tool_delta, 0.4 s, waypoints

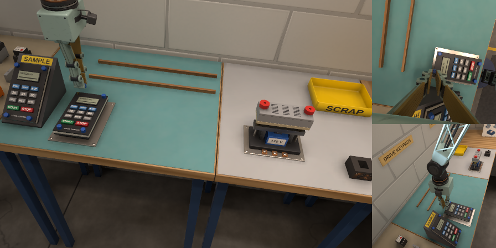R -299 576 767, 2 100 0, -7 0 -100, 12. Camera 669, 5 70 71, 100 -6 0

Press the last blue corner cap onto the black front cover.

R477507510499498506488
